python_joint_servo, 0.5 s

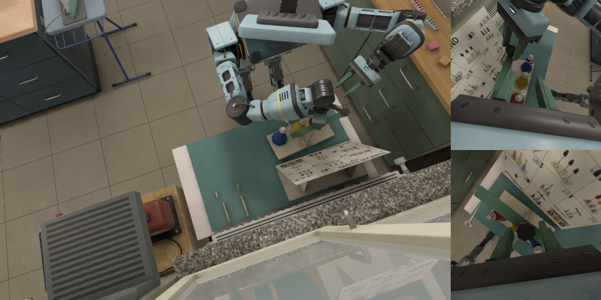R joints 129 11 -64 82 -92 105 18, 540 -1 1058, 14 18 -97, 81 -59 1, 48. L joints 135 52 -71 110 -57 67 -16, 470 105 1129, 13 -75 -65, -99 -17 0, 38. Torso joints 333. Base. Camera 826 -434 2037, -30 3 -95, 34 94 -7
right.servo_j([2.245, 0.192, -1.119, 1.435, -1.606, 1.839, 0.307])
right.gripper.move(0.048)
left.servo_j([2.358, 0.904, -1.232, 1.918, -0.995, 1.161, -0.284])
left.gripper.move(0.038)
torso.move(0.333)
base.move(0.000, 0.000, 0.000)

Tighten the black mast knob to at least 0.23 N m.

right.servo_j([2.397, 0.077, -1.308, 1.174, -1.435, 1.944, 0.216])
left.servo_j([2.371, 0.903, -1.237, 1.915, -0.990, 1.161, -0.284])
torso.move(0.331)
